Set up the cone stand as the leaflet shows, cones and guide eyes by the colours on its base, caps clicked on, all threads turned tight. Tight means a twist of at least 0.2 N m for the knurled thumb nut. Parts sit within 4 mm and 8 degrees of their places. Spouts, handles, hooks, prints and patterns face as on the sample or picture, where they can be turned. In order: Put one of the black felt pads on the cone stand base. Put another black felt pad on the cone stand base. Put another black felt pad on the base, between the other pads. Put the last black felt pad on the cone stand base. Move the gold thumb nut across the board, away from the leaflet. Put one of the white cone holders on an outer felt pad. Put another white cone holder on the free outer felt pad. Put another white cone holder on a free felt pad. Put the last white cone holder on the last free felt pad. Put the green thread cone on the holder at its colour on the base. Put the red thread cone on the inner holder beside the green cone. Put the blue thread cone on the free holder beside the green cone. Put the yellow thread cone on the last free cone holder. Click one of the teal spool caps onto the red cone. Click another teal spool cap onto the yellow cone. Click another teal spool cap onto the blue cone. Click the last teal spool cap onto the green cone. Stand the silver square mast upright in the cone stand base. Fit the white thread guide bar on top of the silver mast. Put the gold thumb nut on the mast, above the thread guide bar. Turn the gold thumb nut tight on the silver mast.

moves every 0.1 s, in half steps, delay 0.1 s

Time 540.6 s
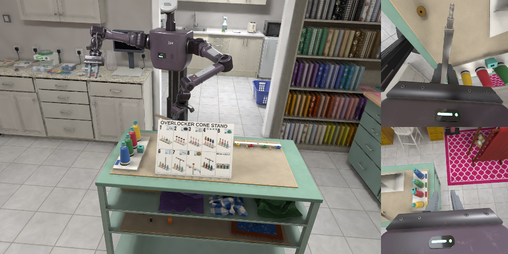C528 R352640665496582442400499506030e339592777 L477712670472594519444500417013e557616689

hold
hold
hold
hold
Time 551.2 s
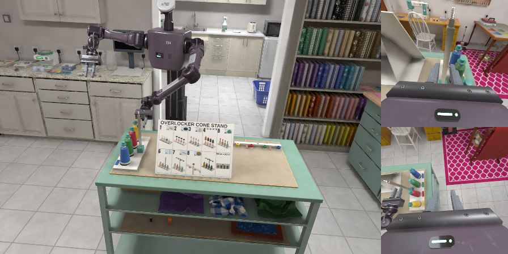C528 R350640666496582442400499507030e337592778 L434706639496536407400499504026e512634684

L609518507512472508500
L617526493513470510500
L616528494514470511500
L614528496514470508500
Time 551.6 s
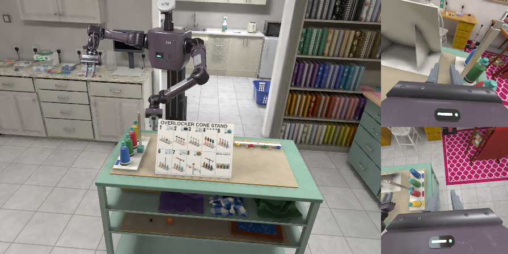C528 R350639666496582442400499506030e337592778 L460711641514546412402492480026e530638686

L613526497514468508500
L615526499513468510500
L615526499513470510500
L614526496514470508500
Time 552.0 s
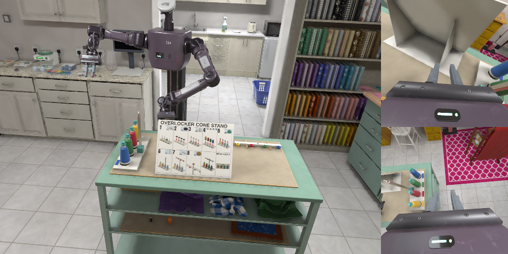C528 R350639666496582442400499507030e337592778 L482716640528555422409489459026e548643696

L613526497514470508500
L612526499513470510500
L610524497513470510500
L610524497513470510500
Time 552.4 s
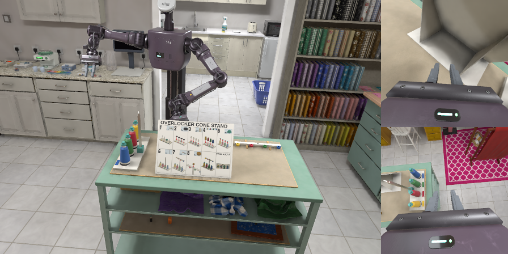C528 R351639666496582442400499507030e337592778 L507722640540566436422489439026e561650712

L612524499513468510500e518544580
L610524500513468510500
L610526500513470510500
L612524499514470508500
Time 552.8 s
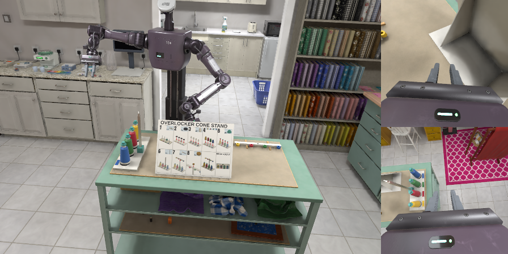C528 R351639666496582442400499507030e337592778 L531728639548575455439491421026e563659729

L612522499514468508500
L609522499513468510500
L600520499512472508500
L575516502509478505500
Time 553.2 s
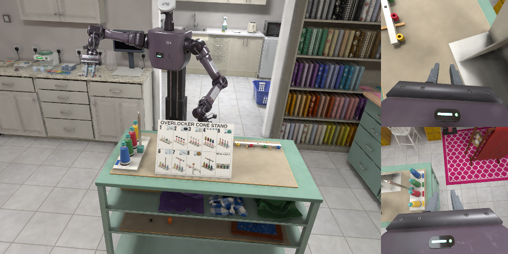C528 R351639666495582442400499507030e337592778 L555734639551583475460497409026e558665735

L548508502504486504500
L521502501503494503500
hold
hold
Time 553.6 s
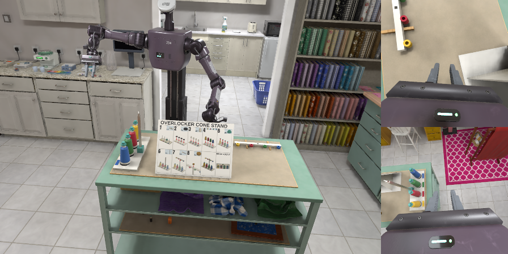C528 R351639666495582442400499507030e337592778 L564736639550585483468500405026e556666734

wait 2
L501498501
hold
L500496500
hold
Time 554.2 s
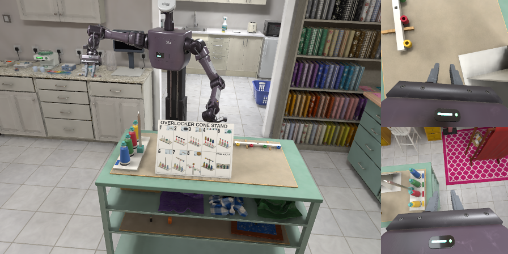C528 R351639666495582442400499507030e337592778 L564736639550585483468500405026e556666734

hold
hold
B500503504
B498513518
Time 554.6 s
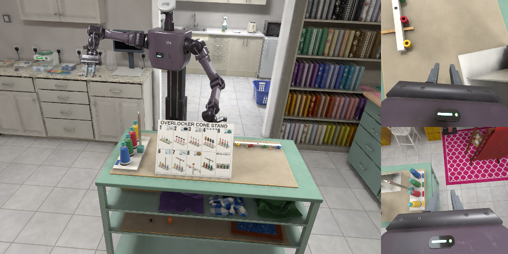C528 R352640665496582442400499506030e338592777 L566735640551585483469500405026e557666734

B495527536
B493538551
B492544559
B491545560
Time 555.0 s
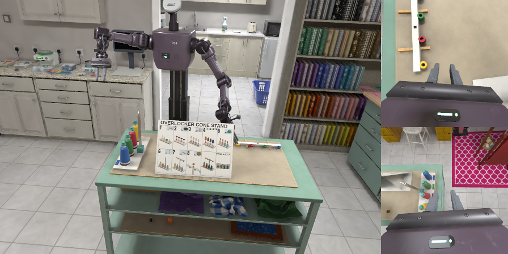C528 R385639648504582442400499492030e356591756 L600736652552585490482500402026e578666745

B492539552
L489492506499500499500 B495529539
B497515521
hold
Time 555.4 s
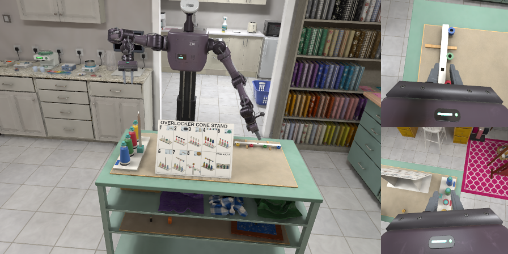C528 R419639637510582443402498480030e374592742 L631736668552585497494499400026e597666758

L490492499
hold
hold
hold
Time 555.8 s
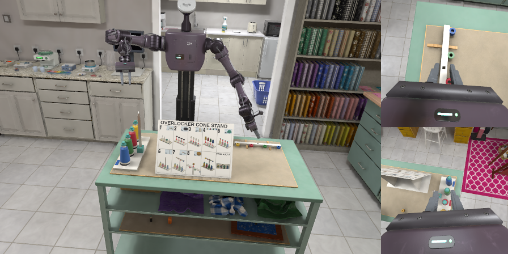C528 R414640637511582443402500480030e373592742 L627735668553585497494500400026e596666757

hold
hold
hold
hold
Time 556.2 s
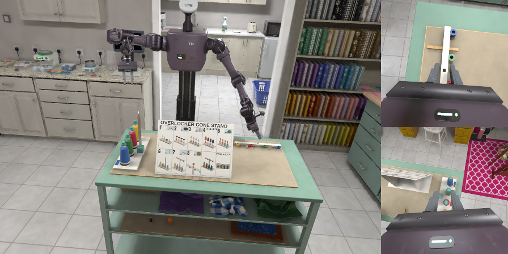C528 R416639637511582443402499480030e373592742 L629736668553585497494500400026e596666757

hold
L500512503500500500513
L503522503
L501508501
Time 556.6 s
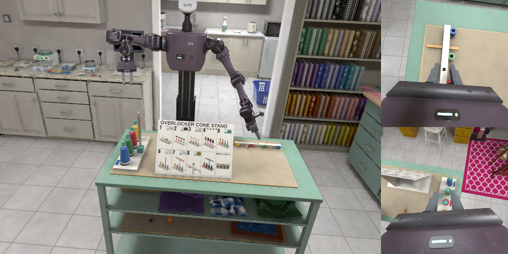C528 R416639637511582443402499480030e373592742 L629738668553585497494500400026e596666757

L500494500
L499510499
L496530499
L497526497500502500500
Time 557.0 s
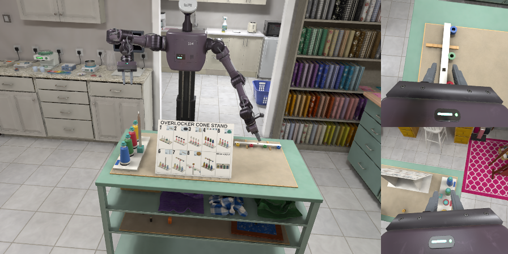C528 R416639637511582443402499480030e373592742 L628742667553585497494500400039e596666755

L500514500
hold
hold
L499498504
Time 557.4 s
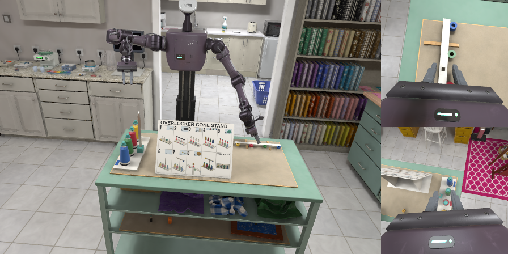C528 R416639637511582443402499480030e373592742 L629743667553585496493500400039e596666754

hold
hold
hold
L500504503500498500500
L502510504
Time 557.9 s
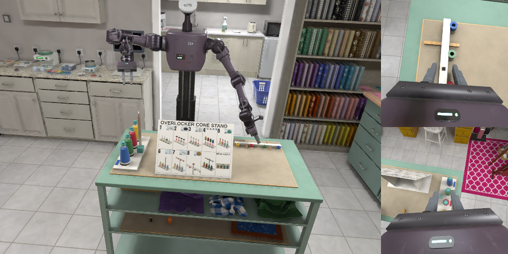C528 R416639637511582443402499480030e373592742 L628743667553585497494500400039e596666754

L502522504
L500530503
R500498503 L499526501
L499516501
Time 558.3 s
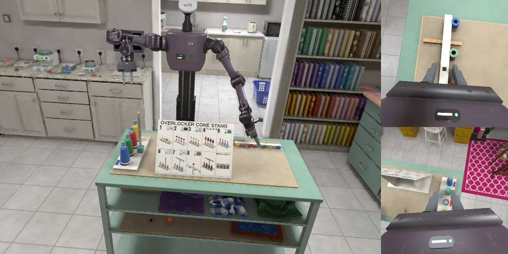C528 R416639637511582443402499480030e373592742 L629749667553585497494500400039e595666752

L500508503
hold
hold
L499498501500500500471
hold
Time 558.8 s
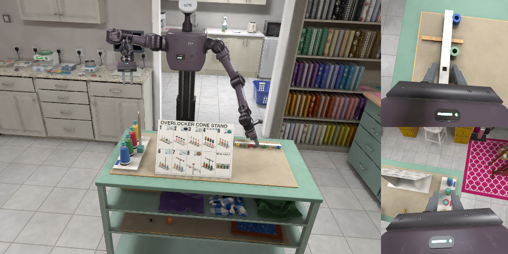C528 R416639637511582443402499480030e373592742 L629751668553585497494500400039e595666752

hold
hold
hold
hold
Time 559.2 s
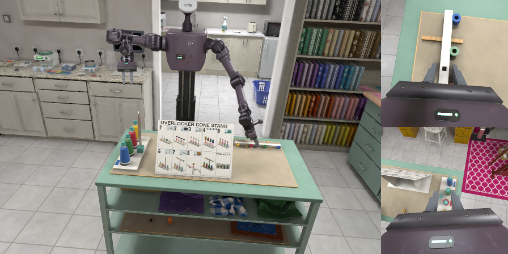C528 R416639637511582443402499480030e373592742 L629751667553585497494500400022e595666752

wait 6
L502500504
hold
hold
hold
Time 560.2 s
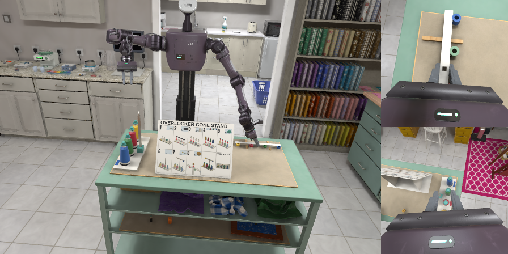C528 R416639637511582443402499480030e373592742 L629751668553585497494500400022e595666752

L500484503
L497464500
L484438493500506500500
L467418488500514500500
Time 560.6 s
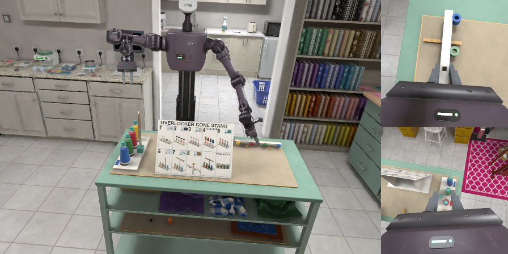C528 R416639637511582443402499480030e373592742 L627743667553585496492500400022e596666755

L450414480500522500500
L437420473500528500500
L430424469500530500500
L431424468500530500500
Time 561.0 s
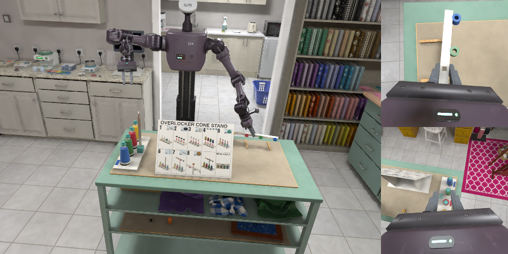C528 R416639637511582443402499480030e373592742 L612723660550585484470500405022e596667758

L431424468500530500500
L429424471500530500500
L430424472500530500500
L430424469500530500500
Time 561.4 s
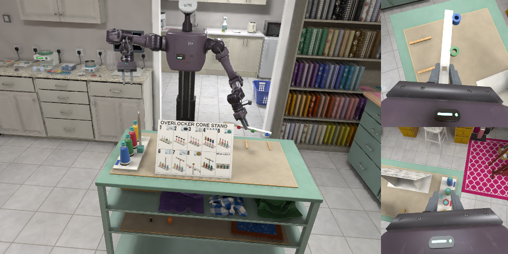C528 R416639637511582443402499480030e373592742 L599709654546585474451500413022e590669755

L430424469500530500500
L430422469500530500500
L429424471500532500500
L430424472500530500500
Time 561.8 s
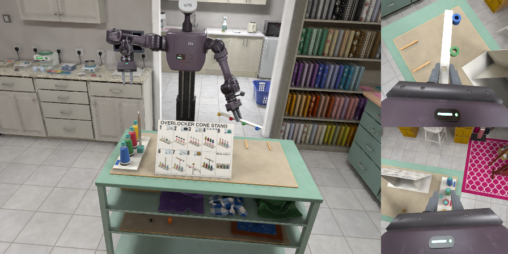C528 R416639637511582443402499480030e373592742 L583692646539585464431500427022e579673748

L430424472500530500500e445504453
L429424471499530501500
L430426472499530501500
L436430475500528500500
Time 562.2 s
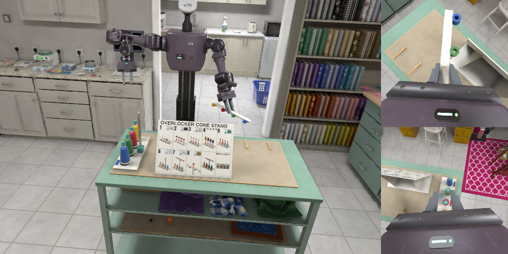C528 R416639637511582443402499480030e373592742 L567675639529585456417500445022e566674737

L453448483500520500500
L471466489500512500500
L490484496500508500500
L499494501
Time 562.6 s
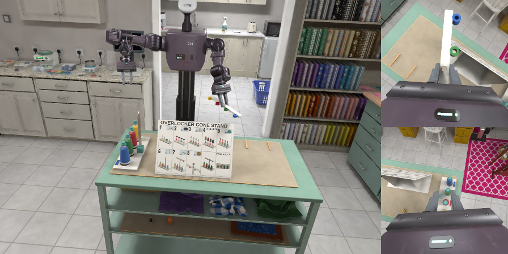C528 R415639637511582443402499480030e373592742 L559667636524585453411501455022e558672731

L503498503499500501500
hold
L503500503
B501496493
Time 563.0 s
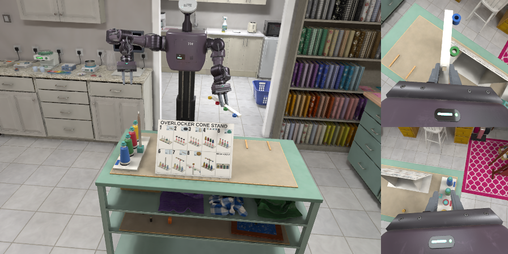C528 R415639637511582443402499480030e373592742 L559667636523585453411500455022e558672731

B503488480
B504480465
B505472452
B506466442
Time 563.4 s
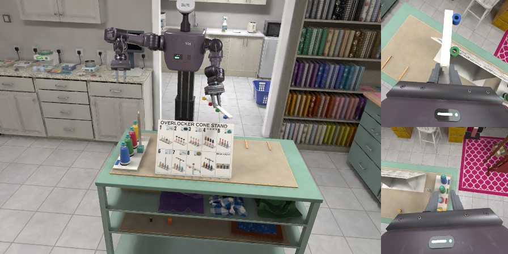C528 R389639647504582443400499492030e362592753 L531668628517585450406499466022e545672725

B507462435
B507459430
B507459429
B507460431
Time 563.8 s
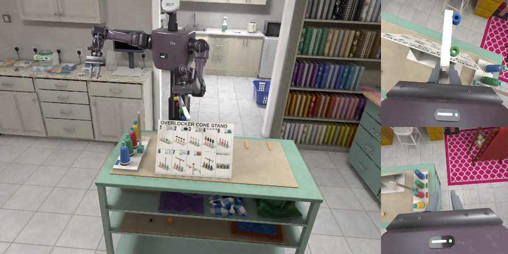C528 R348640669493582443401499511030e340592781 L484668624508585448401500484022e513672715

B506463435
B506467442
B505473452
B504479465
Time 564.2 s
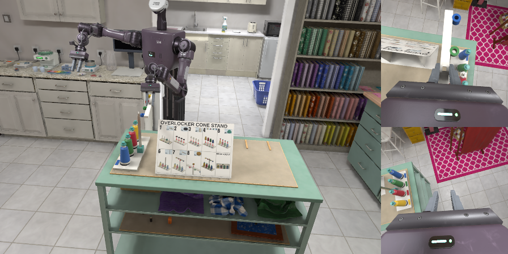C528 R314640697483582445404500528030e326592809 L440667628499585447400500502022e485672712

B502487479
hold
hold
hold
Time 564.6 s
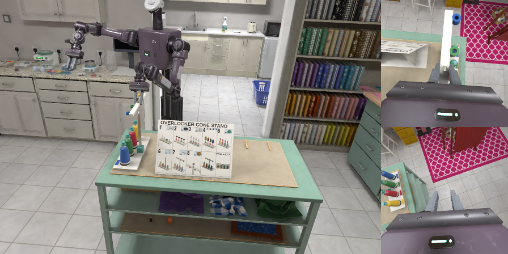C528 R308639703481582445405499532030e324592814 L431667630497585447400500506022e479672713

hold
hold
hold
hold
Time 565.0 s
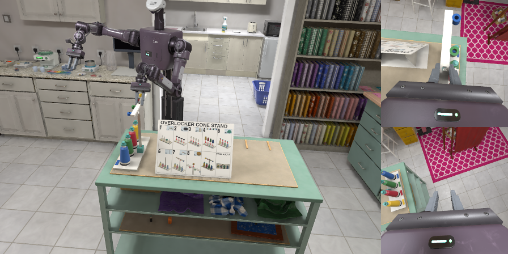C528 R308639703481582446405499532030e324592814 L432668629497585447400500506022e479672712

hold
hold
L506500500
L504510501
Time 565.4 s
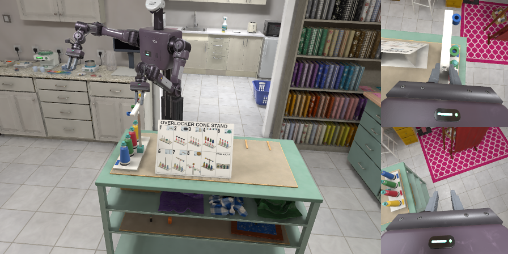C528 R308639703481582446405499532030e324592814 L432668629497585447400500506022e479672713

L501518501
hold
L500504500
L500514500500502500500
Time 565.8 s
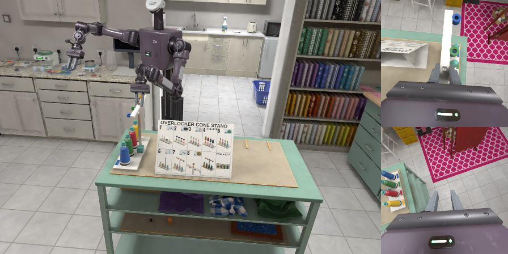C528 R308639703481582446405499532030e324592814 L431670629497585447400500506022e481672713

L501526501
L503522500
L503510500
hold
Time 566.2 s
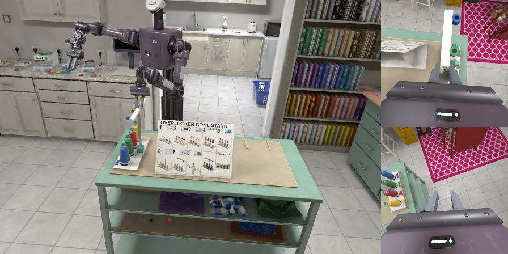C528 R308639703481582446405499532030e324592814 L431675629496585447400500507022e484673713

L503500503
hold
L504498501
hold
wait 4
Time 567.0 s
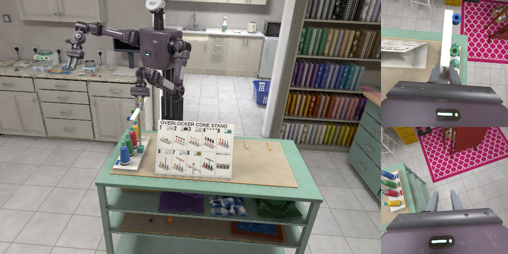C528 R308639703481582446405499532030e324592814 L431675629496585447400500507022e484673713

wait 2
L501500501
L500504503
L499508504499498501500
L502510504
L503508503
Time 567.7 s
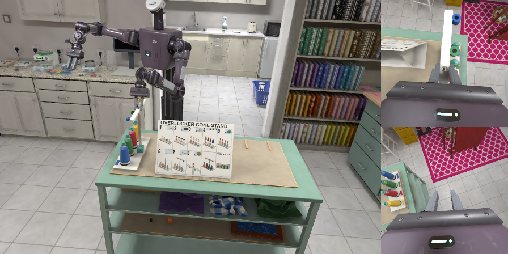C528 R308639703481582446405499532030e324592814 L430677630496585447400500506022e486673713

L501508501
L503510500
L504510501
L503510503
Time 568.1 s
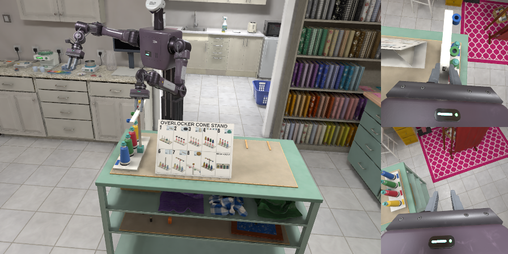C528 R308639703481582446405499532030e324592814 L430679630496585447400500506022e488673713

L503510503
L503510500
L503510500
L504508501
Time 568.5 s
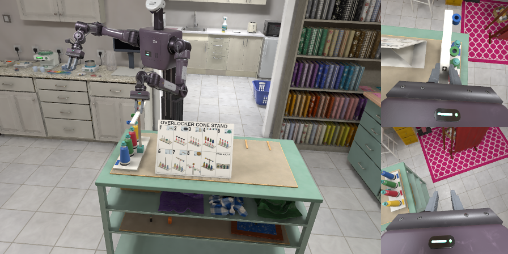C528 R308639703481582446405499532030e324592814 L430682630497585447400500506022e490673713

L503508503
L501508501
L501508501500500500513
hold
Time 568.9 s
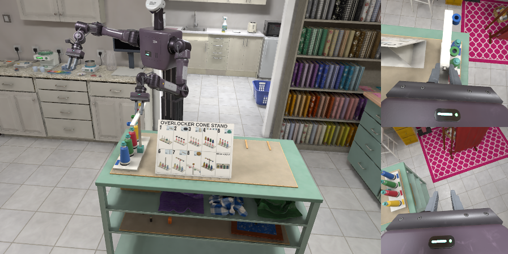C528 R308639703481582446405499532030e324592814 L430684630497585447400500506022e491673713

L503500500
hold
hold
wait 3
L504486501
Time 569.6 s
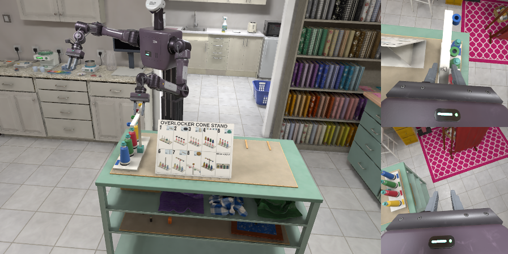C528 R308639703481582446405499532030e324592814 L430684630497585447400500506035e492673713

L504470501
L501448501
L500434503
L502444504
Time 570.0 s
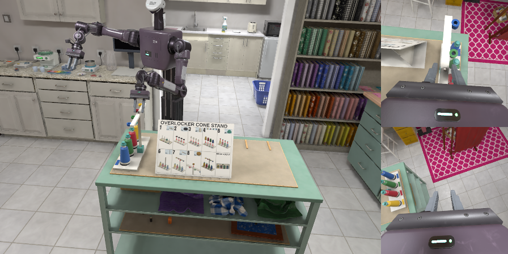C528 R308639703481582446405499532030e324592814 L430674630496585447400499506035e484673713

L504462501
L503480500
R504498501
hold
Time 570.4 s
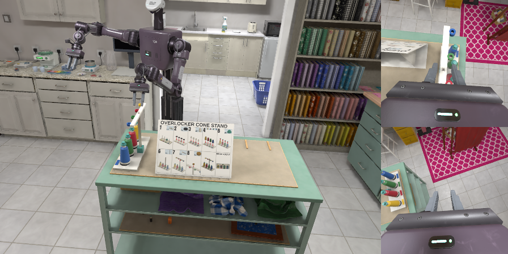C528 R308639703481582446405499532030e324592815 L430669630496585447400500506035e480672712

L504500501
hold
hold
B501496504
B506487517
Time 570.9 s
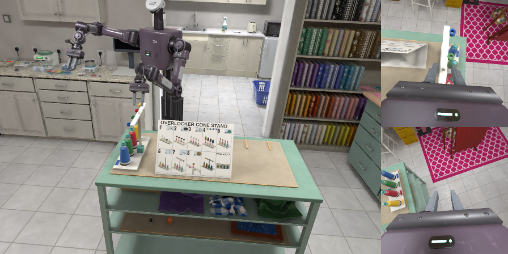C528 R308639703481582445405499532030e324592814 L431669630497585447400500506035e480672713

B512474534
B518463548
B521456554
B521455555
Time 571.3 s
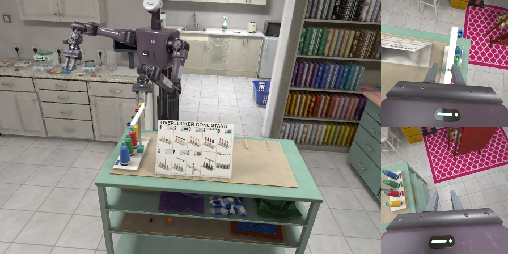C528 R305639686488582443402499519030e305592798 L436669630504585447400499492035e474672718

B519460550
B514471539
B508484522
hold
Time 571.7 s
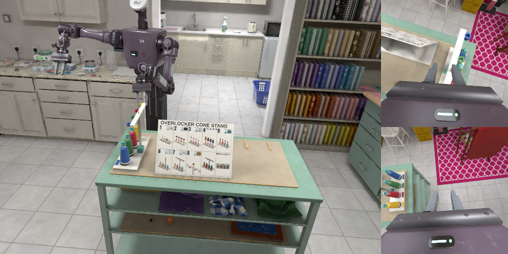C528 R301640670496582443400500507030e290592782 L439669630510585448402500480035e467672724

hold
hold
hold
hold
